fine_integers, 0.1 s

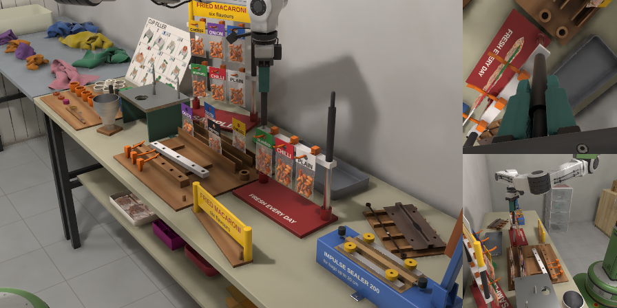R 780 -73 315, 0 0 -100, 49 87 0, 18. Base. Camera 41 -1386 882, 39 80 -46, 90 -44 -2
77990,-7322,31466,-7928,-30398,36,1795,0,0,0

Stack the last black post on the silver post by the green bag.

78002,-7313,29405,-7928,-30397,50,0,5,3,-1
